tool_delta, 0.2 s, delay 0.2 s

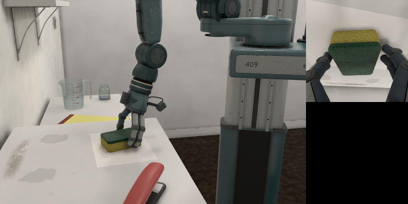R -74 334 783, -30 94 -17, 48 0 -88, 79, tips 0 -47 122, 10 46 123, -10 46 123. Camera 358, 0 29 96, 100 0 0

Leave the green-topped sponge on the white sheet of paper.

R499500496500500500499t500501500i500499500m500499500
